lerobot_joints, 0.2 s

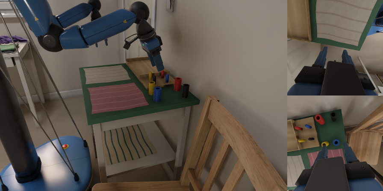R joints 9 12 100 3 -90 -8, 576 -282 974, 37 0 -93, 0 -100 0, 54. L joints 2 -4 118 1 -109 -93, 415 223 956, 9 -1 -100, -100 3 -9, 50. Torso joints 784. Base. Camera 259 -992 1251, 30 82 -48, 94 -33 1
{"right_j1.pos": 9.0, "right_j2.pos": 11.7, "right_j3.pos": 99.8, "right_j4.pos": 3.2, "right_j5.pos": -89.9, "right_j6.pos": -8.3, "right_grip.pos": 57, "left_j1.pos": 1.6, "left_j2.pos": -4.3, "left_j3.pos": 118.3, "left_j4.pos": 0.5, "left_j5.pos": -108.9, "left_j6.pos": -92.9, "left_grip.pos": 53, "t1.pos": 783.6, "forward.pos": 0.0, "left.pos": 0.0, "turn_left.pos": 0.0}

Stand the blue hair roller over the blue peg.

{"right_j1.pos": 9.1, "right_j2.pos": 11.6, "right_j3.pos": 99.8, "right_j4.pos": 3.2, "right_j5.pos": -90.0, "right_j6.pos": -8.3, "right_grip.pos": 57, "left_j1.pos": 1.5, "left_j2.pos": -4.3, "left_j3.pos": 118.3, "left_j4.pos": 0.4, "left_j5.pos": -108.8, "left_j6.pos": -92.8, "left_grip.pos": 53, "t1.pos": 783.6, "forward.pos": 0.1, "left.pos": 0.1, "turn_left.pos": 0.0}
